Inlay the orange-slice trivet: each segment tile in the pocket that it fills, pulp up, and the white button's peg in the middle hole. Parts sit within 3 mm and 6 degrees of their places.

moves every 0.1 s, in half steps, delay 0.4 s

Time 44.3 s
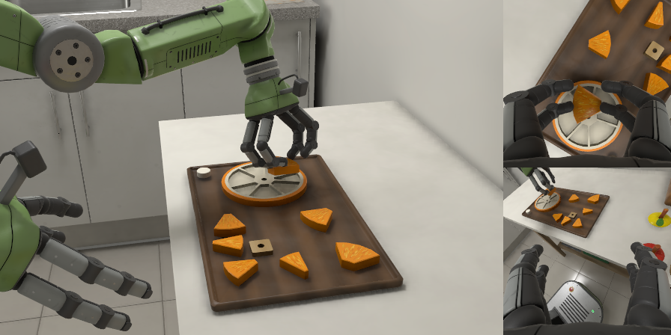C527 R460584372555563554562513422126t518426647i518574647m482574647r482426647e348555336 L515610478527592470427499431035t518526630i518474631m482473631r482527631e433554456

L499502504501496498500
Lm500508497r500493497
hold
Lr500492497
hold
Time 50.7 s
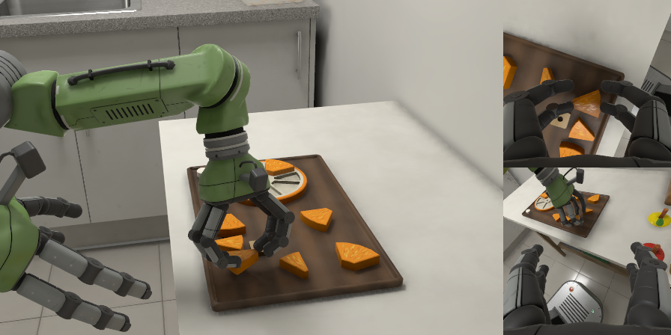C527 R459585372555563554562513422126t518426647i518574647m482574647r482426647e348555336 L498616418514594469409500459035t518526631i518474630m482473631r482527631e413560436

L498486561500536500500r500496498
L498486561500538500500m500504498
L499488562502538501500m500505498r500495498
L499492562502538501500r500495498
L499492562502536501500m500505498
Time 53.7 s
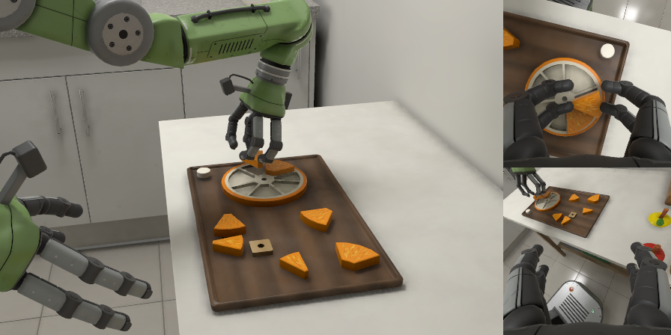C527 R460585372555563554562513422126t518426647i518574647m482574647r482426647e348554336 L497615494468594487464500593035t518526631i518474631m482473631r482527631e450547464

L499508497m500512496
L499506497m500512495r500488495
L498504499
L498502499m500513495
hold
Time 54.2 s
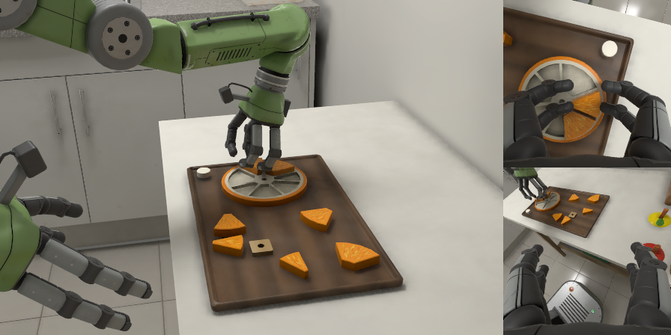C527 R460585372555563554562513422126t518426647i518574647m482574647r482426647e348554336 L497619494469594488463500593035t518526631i518474631m482473631r482527631e450548464

Lr500487495
hold
Lt500503500i500497500m500510495r500490495
L497498497t500508503i500491504m500505500r500496500
L497494497t500508503m500503501r500497501
Lm500502502r500499502
L498494499m500500502r500500502
L498490499m500499502r500502502
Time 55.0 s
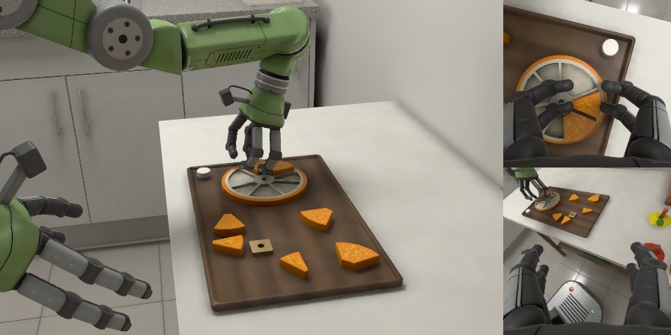C527 R460585372555563554562513422126t518426647i518574647m482574647r482426647e348554336 L497619494469594488464500593038t518527631i518473631m482472631r482527631e450549464

L499482497m500496502r500504502
L502472484503498493500m500494501r500506501
L509464467506496485500m500494500r500506500
L515468439508496479500m500495500
L524476417509494478500
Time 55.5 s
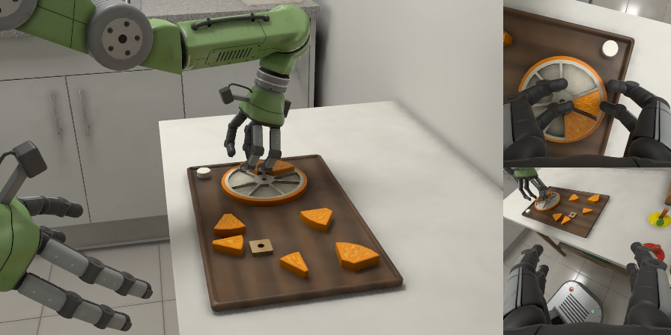C527 R460585372555563554562513422126t518426647i518574647m482574647r482426647e348554336 L497618494469594488464500593053t518534634i518466635m482473634r482528634e450548464

L527484403511494476500r500501500
L529490398512494475500t500501501
L530496396510494474500
L530500396509494476500
L530504396509496476500
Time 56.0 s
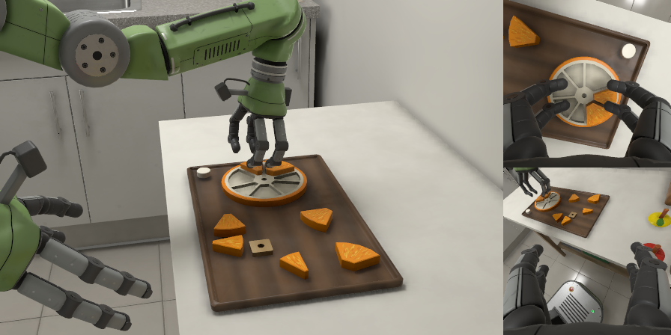C527 R459585372555563554562513422126t518426647i518574647m482574647r482426647e348554336 L501611483483598493461500592053t518534634i518465635m482466635r482534634e442553455

L530506396510496474500
L528508395512494475500
L527510397512494475500
L528514401512494475500
L524518411511496476500
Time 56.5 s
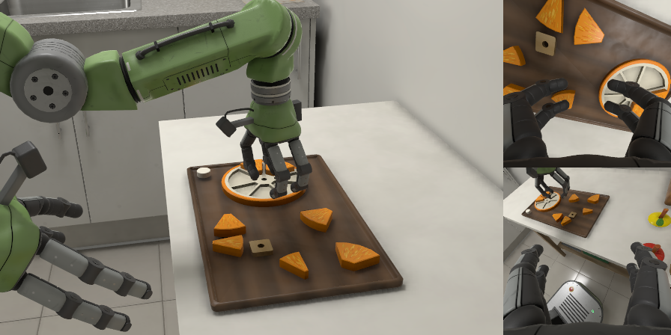C527 R460585372555563554562513422126t518426647i518574647m482574647r482426647e348554336 L510610455505600503456499590053t518535635i518465635m482465635r482535634e431560441

L518526432511496478500
L511530455507496481500
L504522478504498489500
hold
hold
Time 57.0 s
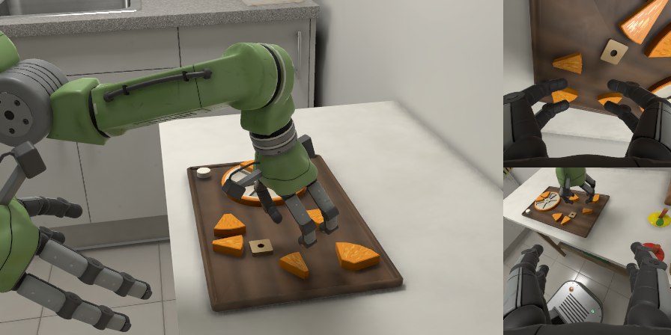C527 R459585372555563554562513422126t518426647i518574647m482574647r482426647e348554336 L518614429527595516451499587053t518535635i518465635m482465635r482535634e426564431

hold
hold
hold
L499500502
hold
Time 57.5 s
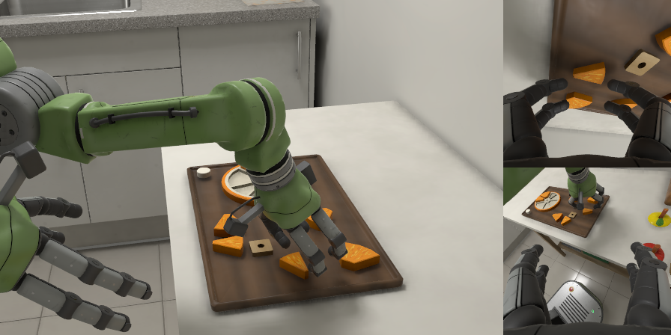C527 R459585372555563554562513422126t518426647i518574647m482574647r482426647e348554336 L520618423534592521449500586053t518535635i518465635m482465635r482535634e424565429

hold
L497498501
hold
L497500501t500498497i500502496m500503496r500497496
L497508501t500494496i500505496m500505496r500495496
L497516501500502500500
L497514501t500497498i500504499m500504499r500496499
Li500505500m500505500r500495500
L497502501t500499500m500504500r500496500
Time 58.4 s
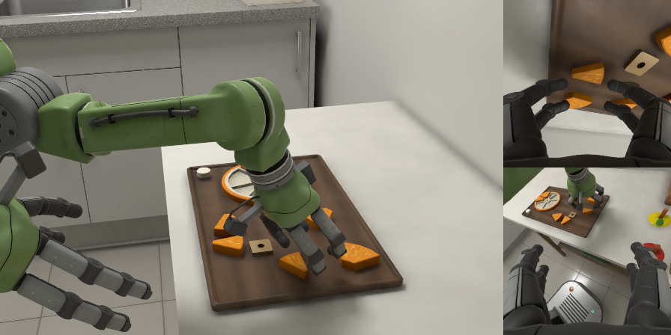C527 R459585372555563554562513422126t518426647i518574647m482574647r482426647e348554336 L520619424534592520449500586051t518534633i518467633m482467633r482533632e424565429

Lt500498500
Lt500497500i500502499m500502499r500499499
Lt500494499i500506498m500505498r500495498
Lt500494498i500507497m500506497r500494497
L500500500t500493498i500509497m500506498r500494498
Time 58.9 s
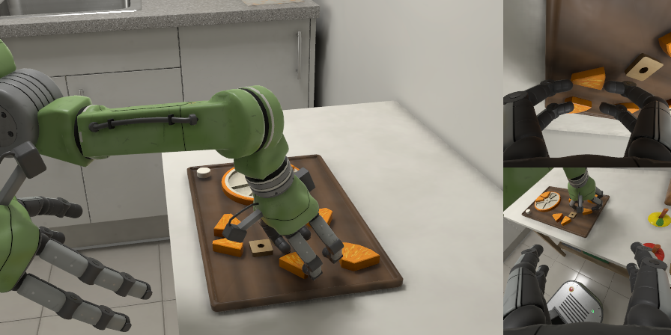C527 R460585372555563554562513422126t518426647i518574647m482574647r482426647e348554336 L520621424534592520450500587040t518529631i518473631m482473631r482526631e423566430

L500498500t500492497i500510496m500505498r500495498
L500492500i500511496m500504499r500496499
L499482502498502499500t500494498i500508497m500500501r500500501
L500474506498510499500t500495498i500506498m500497502r500503502
L499470513500520500500t500496498i500505498m500496502r500504502
L499472523500530500500t500497498i500504498m500496501r500504501
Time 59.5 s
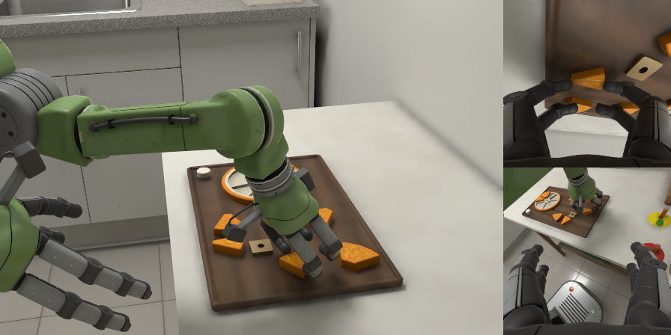C527 R459585372555563554562513422126t518426647i518574647m482574647r482426647e348554336 L520621424534592520450500587039t518528631i518473631m482480628r482520628e423566430

L500478534500536500500i500504499m500497501r500504501
L501480541501540498500t500498499i500503499m500497501
L500482543501540498500
L500486545500538500500m500498500
L500488545500538500500i500502499r500501500
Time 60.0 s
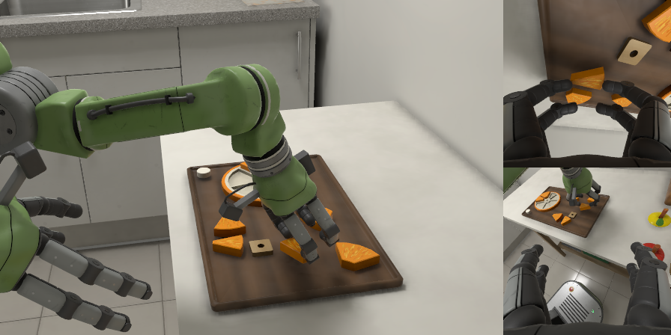C527 R460585372555563555562513422126t518426647i518574647m482574647r482426647e348554336 L520615426537592515463500593039t518527631i518472631m482478629r482522629e422566431

L500488545500540500500
L498488544502540501500
L498490544502538501500
L498490544500538500500i500504499m500501500r500499500
L498492544500540500500i500505498
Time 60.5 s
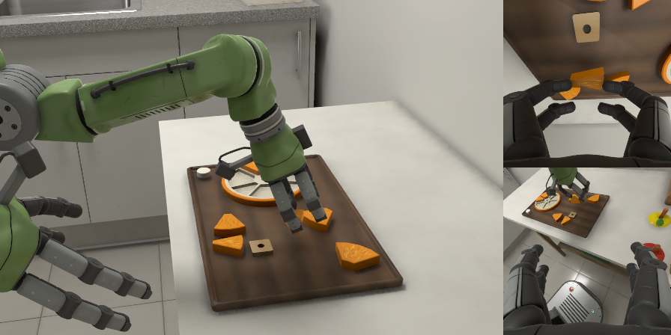C527 R459585372555563554562513422126t518426647i518574647m482574647r482426647e348554336 L520611437540592500498501600039t518527631i518472631m482475630r482524630e419566436

L498494544500540500500
L496496543500538500500m500501500
L495496545501538498500i500504499
L495496545503540499500
L495498545502540501500
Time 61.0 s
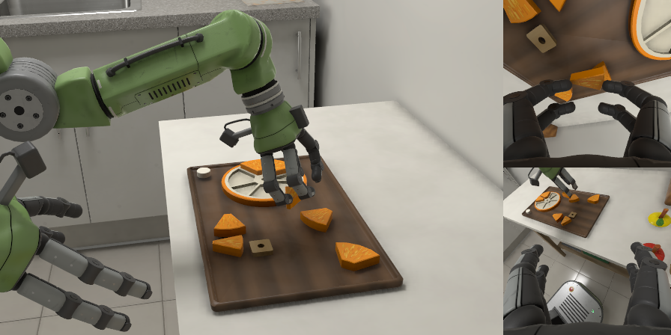C527 R459585372555563554562513422126t518426647i518574647m482574647r482426647e348554336 L520609449538592486534500594039t518527631i518472631m482475630r482524630e423565441

L495498545500538500500i500503499m500499500
L495500545500538500500r500501500
L495502545502538501500
L495502545502538501500i500502499
L493504546500538500500i500503499
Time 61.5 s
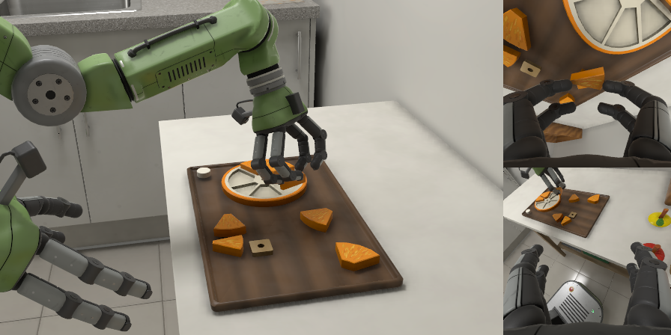C527 R459585372555563554562513422126t518426647i518574647m482574647r482426647e348554336 L519608461531592474565500576039t518528631i518472631m482476630r482524630e430562448

L493506546500540500500r500499500
L493508545500540500500i500505499m500501500
L493510540501538498500t500497499
L495514530503532499500i500504499
L495518518502526501500
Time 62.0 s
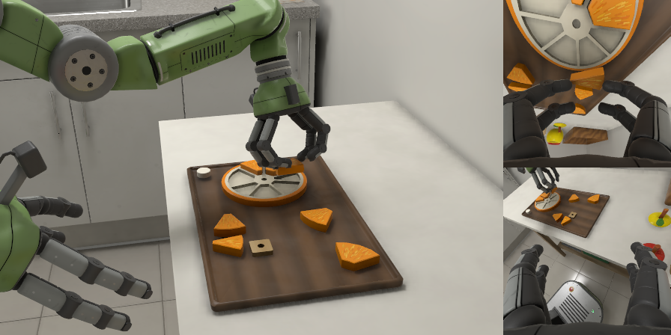C527 R460585372555563554562513422126t518426647i518574647m482574647r482426647e348554336 L518609474518591464590500545039t518528631i518472631m482475630r482525630e441555460

L495512507502514501500t500498499i500503499m500499500r500501500
hold
L498498499501500498500
Li500502499
Li500503499
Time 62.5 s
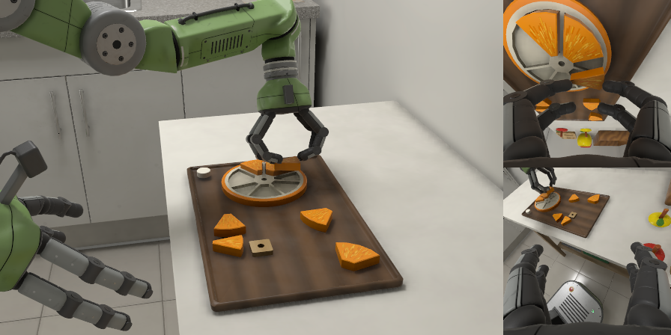C527 R460585372555563554562513422126t518426647i518574647m482574647r482426647e348554336 L516614482506591460599500516039t518528631i518472631m482476630r482524630e447550466

hold
Li500504498m500501500r500499500
Lt500497499i500505498
L498496495
Li500504499
L499498497
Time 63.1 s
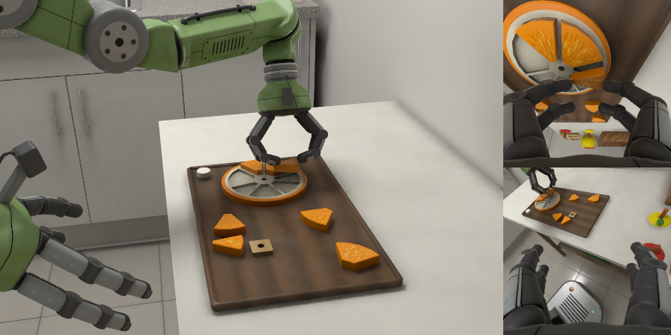C527 R460585372555563554562513422126t518426647i518574647m482574647r482426647e348554336 L516614483507591460599500516039t518528631i518472631m482475630r482525630e447550466

Lt500498499i500503499
Lm500499500r500501500
L498502499
L499508502502502501500i500502499
L499514502
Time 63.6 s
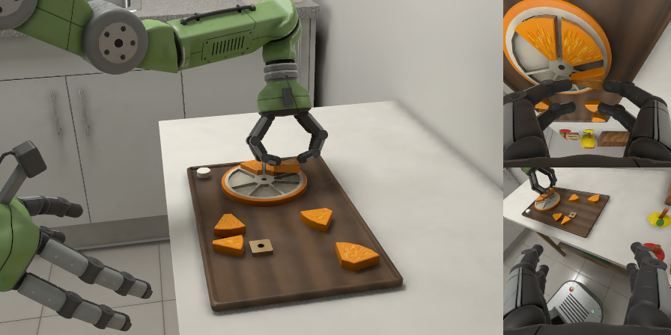C527 R460585372555563554562513422126t518426647i518574647m482574647r482426647e348554336 L516614482507591460599500516039t518528631i518472631m482476630r482524630e447550466

L498514499i500503499
L498512499i500505499m500501500r500499500
L498508499
L498506499t500497500
L499506497
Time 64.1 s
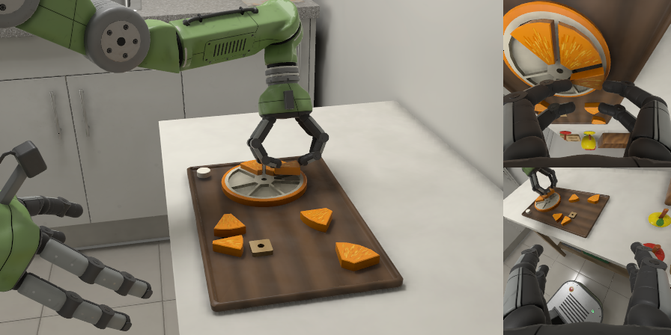C527 R460585372555563554562513422126t518426647i518574647m482574647r482426647e348554336 L516616483506592461599500515039t518527631i518472631m482475630r482525630e448550466

Li500504498
L498502499t500498499m500499500r500501500
hold
Li500503499
hold
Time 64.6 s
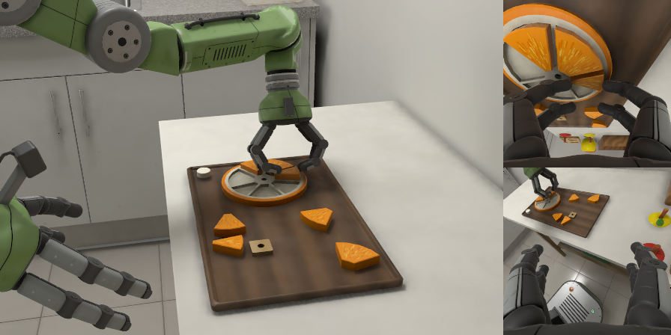C527 R459585372555563554562513422126t518426647i518574647m482574647r482426647e348554336 L516619483506592461599500515039t518527631i518472632m482476630r482524630e448550466

L499496497t500499500i500501500
L499494497t500500501i500500501
Lt500501500i500499500m500499500r500501500
Lt500502500i500498500m500498500r500502500
L496492499t500503499i500497499m500497500r500503500
L496486499t500506502i500492505m500491504r500509504
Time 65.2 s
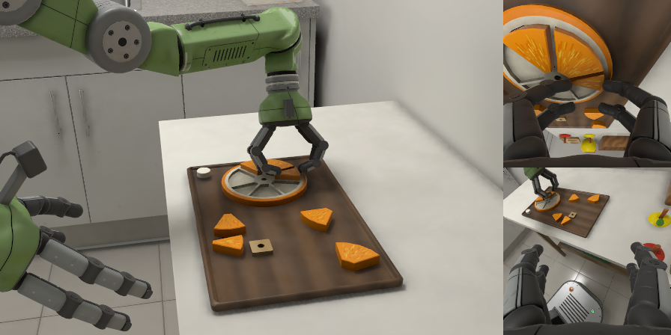C527 R460585372555563554562513422126t518426647i518574647m482574647r482426647e348554336 L516619483506592461599500515039t518528631i518472631m482475630r482525630e448550466

L502476490500494500500t500506503i500495503
L509464476500486500500
L516464453498476499500
L526472428498468499500r500501501
L534482408496462499500
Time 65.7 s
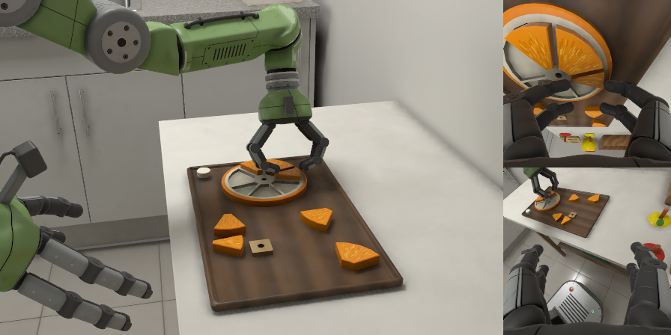C527 R460585372555563554562513422126t518426647i518574647m482574647r482426647e348554336 L516618483506592461599500515046t518531632i518469632m482472631r482528631e448550466

L537488399496462499500
L537494394496462499500
L539498395497462497500
L538504397497462497500
L536508396497462497500
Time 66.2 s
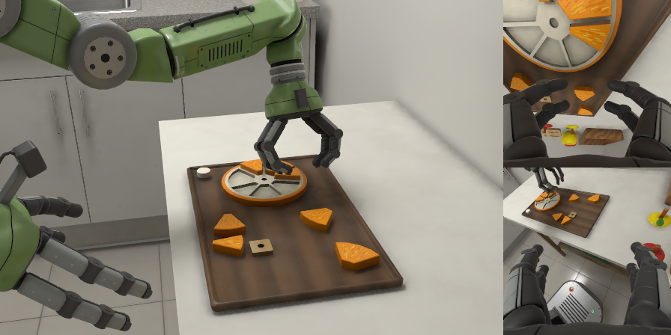C527 R460585372555563554562513422126t518426647i518574647m482574647r482426647e348554336 L523610469516591462593500538053t518535634i518466634m482466634r482535634e444554458

L535510400497462497500
L532514405497464497500
L528522423499466497500
L519532445499470497500
L512530468499480497500
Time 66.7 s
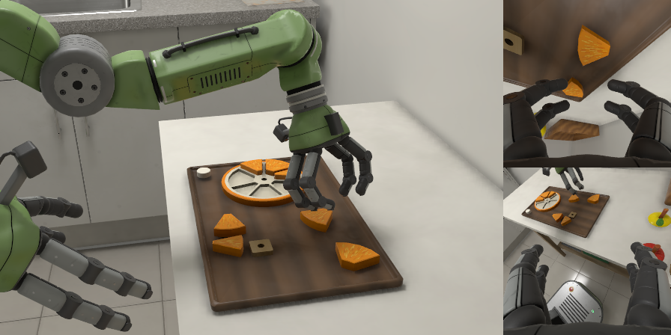C527 R460585372555563554562513422126t518426647i518574647m482574647r482426647e348554336 L534611441529590469574499568054t518535634i518466634m482466634r482535634e440559444

L502516488
L498500499498498499500
hold
L497498501
L497504501t500494496i500505496m500505496r500495496
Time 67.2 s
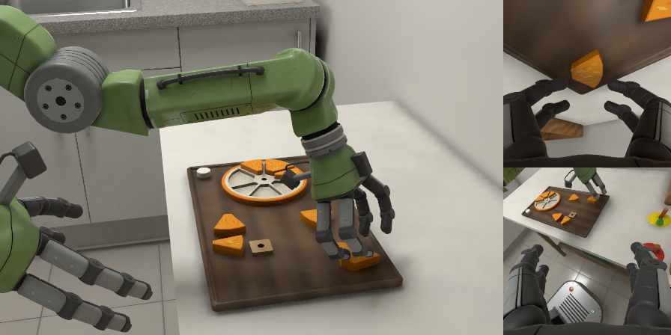C527 R460585372555563554562513422126t518426647i518574647m482574647r482426647e348554336 L541618423538590477552499585054t518535634i518466634m482466634r482535634e440561436

L499512504
L499516504m500504497
L497512501i500503499m500504499r500497499
Li500504500m500504500r500496500
Lt500499500r500496500
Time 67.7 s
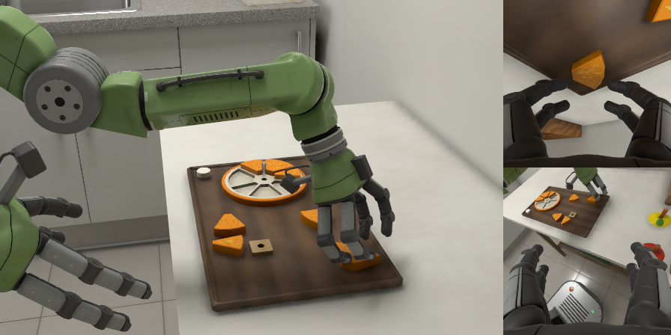C527 R460585372555563554562513422126t518426647i518574647m482574647r482426647e348554336 L541618423539589477551500586051t518534634i518467633m482467633r482534634e439561436

Lt500498500i500500501m500500501r500499500
Lt500495499i500504498m500504498r500496498
Lt500491498i500510496m500510496r500490496
Lt500487495i500517492m500516492r500484492
Lt500489496i500516493m500511495r500489495
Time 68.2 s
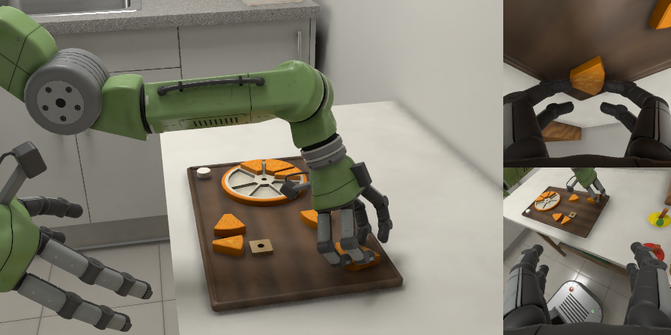C527 R460585372555563554562513422126t518426647i518574647m482574647r482426647e348554336 L541621424539589477551500586040t518529630i518473630m482474630r482527631e439561436

L498496499t500492497i500512495m500502500r500498500
L498488499t500494498i500509497m500494504r500506504
L496478505500494500500t500495498i500506498m500491505r500509505
L493470512500484500500t500497498i500504499m500492503r500508503
L486470525500474500500i500503499m500494502r500506502
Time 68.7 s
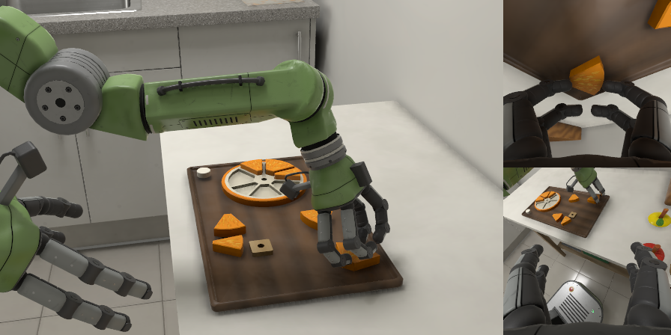C527 R460585372555563554562513422126t518426647i518574647m482574647r482426647e348554336 L541621424539589477551500586039t518527631i518472631m482487624r482513624e439561436

L480472535500466500500t500498498i500502499m500496501r500505501
L473478543500462500500t500499499m500497501
L469482548500462500500i500501499m500497500r500503500
L469484552500462500500
L469486552500462500500
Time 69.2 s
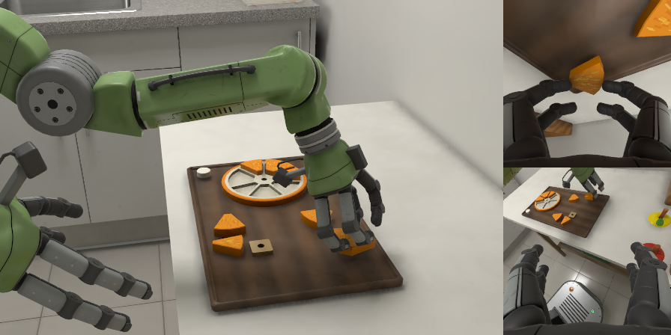C527 R460585372555563554562513422126t518426647i518574647m482574647r482426647e348554336 L538614429542589484535500594039t518527631i518472631m482477630r482524630e435562437

L468488550500460500500t500498499i500504499m500501500r500499500
L467488552500460500500t500496499i500507498m500505499r500495499
L467488552502462501500t500494498i500510497m500507498r500493498
L465492551502462501500m500506498
L468492550500462500500t500493498m500504499r500496499
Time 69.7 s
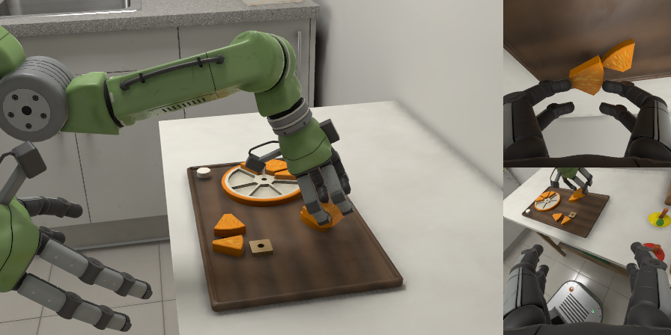C527 R460585372555563554562513422126t518426647i518574647m482574647r482426647e348554336 L531611441545589498504500600039t518527631i518471631m482474630r482527630e427564437

L465492551500462500500t500494498i500508498m500500501r500500501
L465494551502462501500t500495498i500506498m500498501r500502501
L466496549502460501500t500496498i500505498m500496501r500504501
L465496551500460500500t500497499i500504499m500496501r500504501
L465496551500462500500t500498499
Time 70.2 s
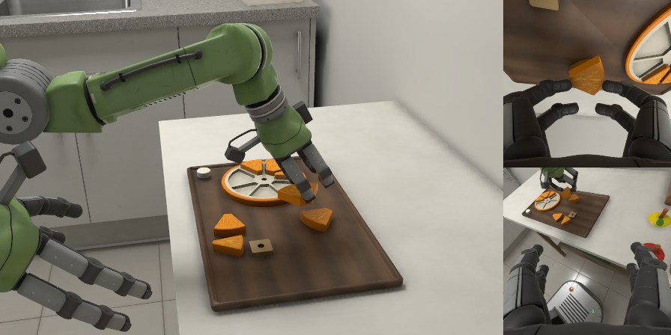C527 R459585372555563554562513422126t518426647i518574647m482574647r482426647e348554336 L523608455543589514469501595039t518527631i518472631m482481628r482520628e421565438

L464500548500462500500i500503499m500498501r500502501
L464500548502462501500m500498501r500502501
L464502548502462501500
L463502550500460500500
L463504550500460500500i500502499
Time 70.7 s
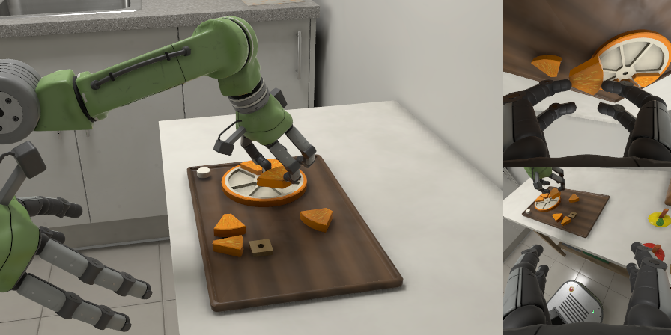C527 R459585372555563554562513422126t518426647i518574647m482574647r482426647e348554336 L513607469536589528437501578039t518527631i518471631m482477629r482524630e417565438

L464506548500462500500
L463508546500462500500m500499500
L466508545502462501500i500504499m500500499
L471512536502464501500i500505498m500501499r500499499
L477520525500470500500t500497499i500507498m500503499r500498499
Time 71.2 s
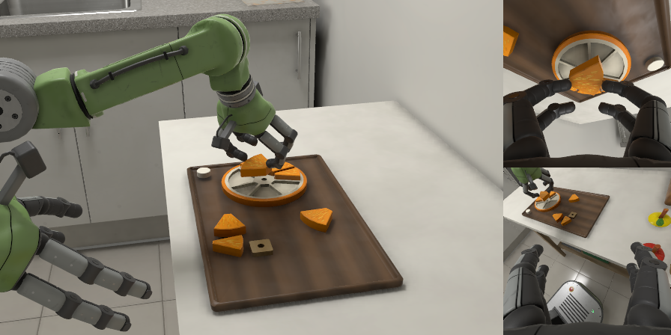C527 R459585372555563554562513422126t518426647i518574647m482574647r482426647e348554336 L503609483523589539414501551039t518527631i518471631m482475630r482525630e415565439

L486518514500480500500r500497499
L494510504500490500500t500496498
Li500506498
Lt500497498i500505498r500501500
Lt500497499i500504499m500499501
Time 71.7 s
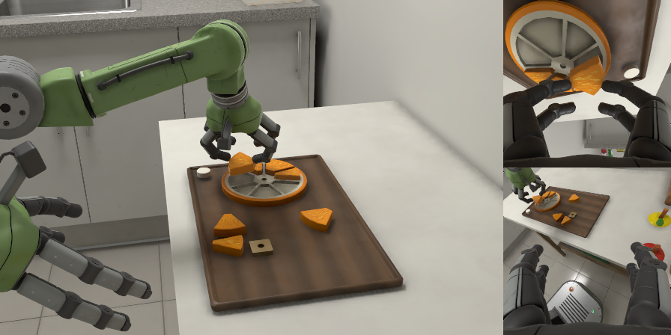C527 R459585372555563554562513422126t518426647i518574647m482574647r482426647e348554336 L495613493510589544402500521039t518527631i518472631m482477629r482524630e416565441

L498502499t500498499i500503499m500498501r500502501
L498510499499502502500r500502501
L498514499
L500514500m500499500
L500512500i500502499m500499500r500501500
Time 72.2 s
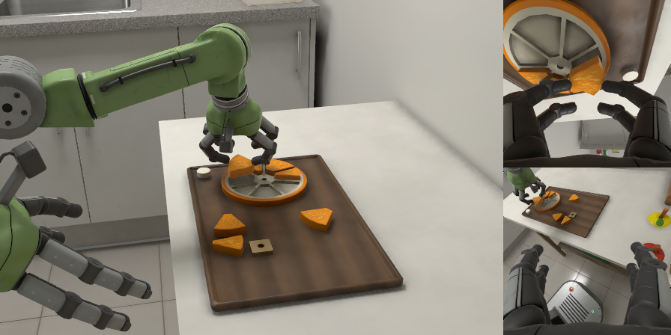C527 R459585372555563554562513422126t518426647i518574647m482574647r482426647e348554336 L495614493509589544402501519039t518527631i518471631m482477630r482524629e417565441

L498510499
L499508497500502500500m500499500
L499508497i500504499m500501500r500499500
L498506499t500497499i500506498m500502499r500498499
Lt500496499i500507498m500503499r500496499
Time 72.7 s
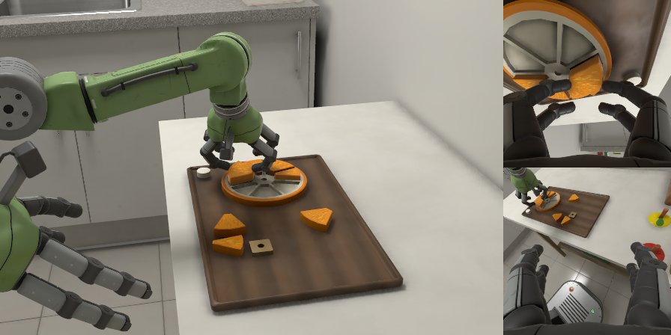C527 R460585372555563554562513422126t518426647i518574647m482574647r482426647e348554336 L495617493509589544402500520039t518527631i518471631m482475630r482525630e417565441

Lr500497499
hold
Lt500497499i500505498r500501500
L498498499t500499499i500503499m500499500r500501500
L498494499t500501500i500501500
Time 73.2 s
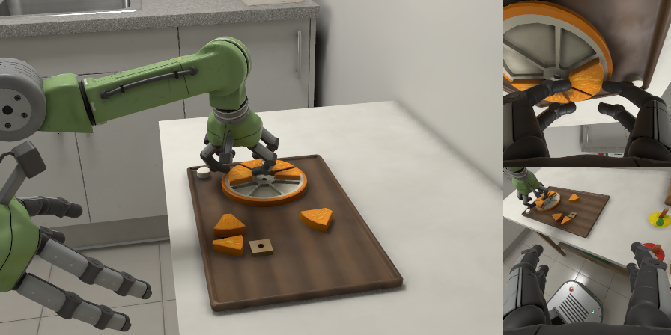C527 R459585372555563554562513422126t518426647i518574647m482574647r482426647e348554336 L495619493509589544402500521039t518527631i518471631m482477629r482523630e417565441

L500492500i500499500r500501500
Lt500502500i500498500m500498500r500502500
L498494499t500504500i500496500m500494500r500505500
L498488499t500507504i500492506m500489505r500510505
L499476491500498500500t500506504i500495504r500509505
L499464476498496499500r500507504
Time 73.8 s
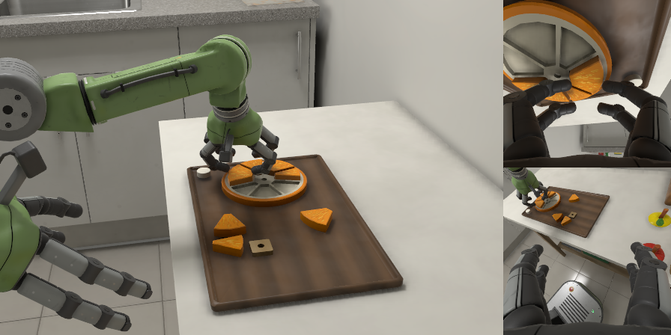C527 R460585372555563554562513422126t518426647i518574647m482574647r482426647e348554336 L495618493509589544402500521040t518527631i518471631m482477629r482524629e417565441

L495462451497494501500
L491472424497492501500i500501499
L490484404496490500500
L489494395496490500500e490498481
L489502391496490500500e494500483
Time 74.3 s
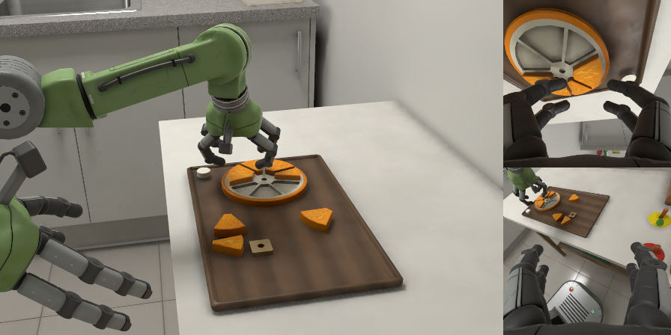C527 R460585372555563554562513422126t518426647i518574647m482574647r482426647e348554336 L495612489509590543402500519054t518535635i518464635m482466634r482534634e416564441

L488508388495492502500e496500483
L489512391495492502500
L489518397496490500500
L491528413496490500500
L494540438494492500500
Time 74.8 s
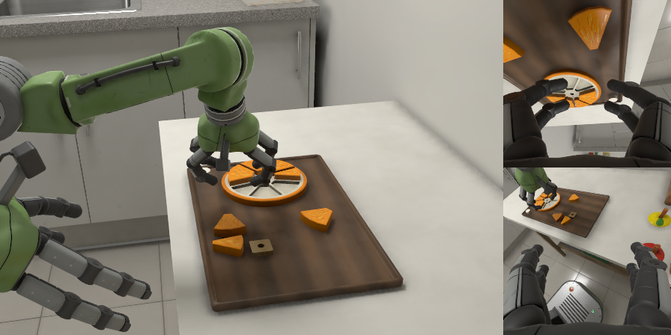C527 R459584372555563554562513422126t518426647i518574647m482574647r482426647e348554336 L492610460504591541401500510053t518535635i518465634m482466634r482535634e413563435

L495536464
L498518484497498501500
hold
hold
hold
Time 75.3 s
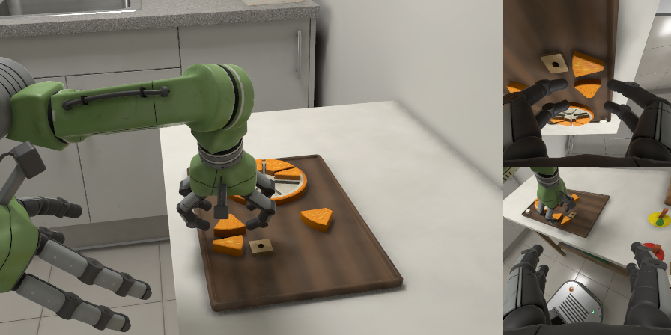C527 R459585372555563554562513422126t518426647i518574647m482574647r482426647e348554336 L490617441501592539400500503053t518535635i518465634m482466634r482535634e414563433

hold
hold
L499500502
hold
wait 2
L498510499t500495496i500505496m500505496r500495496
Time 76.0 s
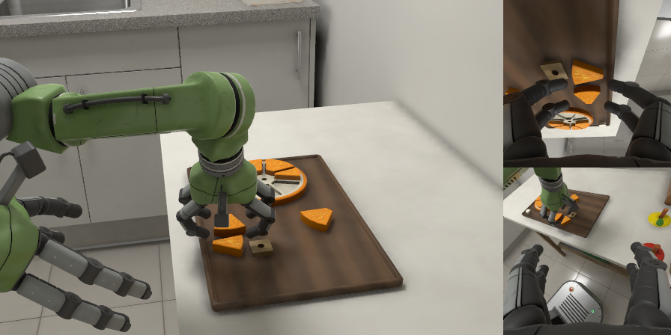C527 R459585372555563554562513422126t518426647i518574647m482574647r482426647e348554336 L490618440501592538400500503053t518535635i518465634m482466634r482535634e415563432

L498518499498502499500
L498516499
L500508500i500503499m500503499r500497499
Li500504500m500504500r500496500
Lt500499500r500496500
Lt500497500
